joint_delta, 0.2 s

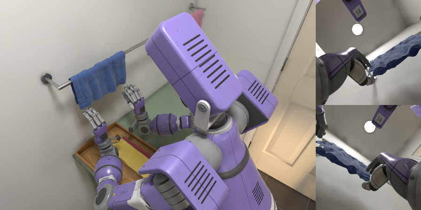R joints 50 16 -49 63 -136 -87 147, 563 -114 303, 83 -2 55, -55 1 83, 38, tips 15 21 124, 21 74 125, 4 73 125, -13 74 122. L joints 59 22 -66 67 -121 -91 142, 567 102 322, 83 -3 55, 55 -2 -83, 38, tips 15 -20 125, 21 -73 125, 4 -73 126, -12 -74 122. Torso joints 483. Base. Camera -95 425 972, 48 -56 -68, -78 -63 -2

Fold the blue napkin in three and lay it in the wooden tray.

R517490499468492475514501t500500500r500500500 L514486500468490481515501t500500500i500500501r500499500 B500500500
